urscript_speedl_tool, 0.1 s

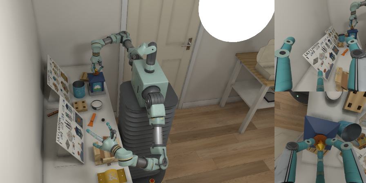R -239 1262 1720, -2 100 -1, -100 -2 2, 34, tips 0 -26 146, 22 13 146, -21 13 146. L -129 1123 921, -70 7 71, 68 -22 70, 142, tips 0 82 147, 71 -41 147, -71 -41 147. Base. Camera 1491, 6 65 76, 100 -9 0

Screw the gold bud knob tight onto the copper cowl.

speedl(in_tool([0.000, 0.000, 0.000, 0.00, 0.00, 0.00]), a=5) # right
rq_move(202) # right
set_thumb([0.000, 0.033, 0.000]) # right
set_index([-0.030, -0.021, 0.000]) # right
set_middle([0.034, -0.019, 0.000]) # right
speedl(in_tool([0.000, 0.000, 0.000, 0.00, 0.00, 0.00]), a=5) # left
rq_move(0) # left
set_thumb([0.000, 0.000, 0.000]) # left
set_index([0.000, 0.000, 0.000]) # left
set_middle([0.000, 0.000, 0.000]) # left
set_base([0.000, 0.000, 0.00])
